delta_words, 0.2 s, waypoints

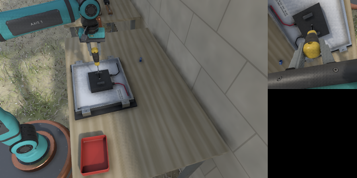R -175 522 689, 0 100 0, -100 0 -10, 31. Camera 734, 2 75 66, 100 -3 0

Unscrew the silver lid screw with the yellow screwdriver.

R down 4 near 2 ccw 58 close 8
